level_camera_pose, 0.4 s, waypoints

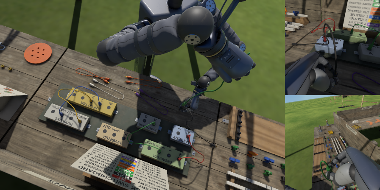R 305 381 291, 51 74 44, 65 0 -76, 2, tips 18 35 124, 19 59 126, 7 46 62, -10 43 56, -22 42 50. L 345 1026 399, -63 77 -11, -18 -1 98, 2, tips 15 -34 124, 16 -57 125, 6 -45 63, -10 -43 55, -22 -42 51. Base. Camera 1081, 8 90 43, 100 -9 0
R576595323551574544565500424002t500500500i500500500m500500500r500500500l500500500 L586757350437577489482499598002t500500500i500500500m500500500r500500500l500500500 B500500500

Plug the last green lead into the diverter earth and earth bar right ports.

R576595323551574544565500424000t502524490i501476489r500499500l501499501 L586757350437577489482499598000t503478492i504521490
